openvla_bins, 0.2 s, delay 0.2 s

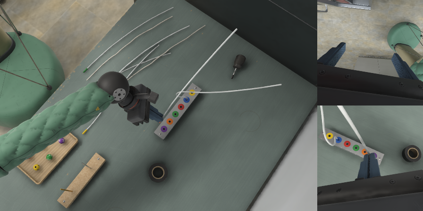R 0 37 1074, 60 41 69, -4 87 -48, 2. L -238 -765 1069, -2 28 96, -71 68 -21, 110. Camera 1135, 2 -28 -96

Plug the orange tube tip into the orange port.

132 127 131 141 146 137 0 128 128 128 128 128 128 255
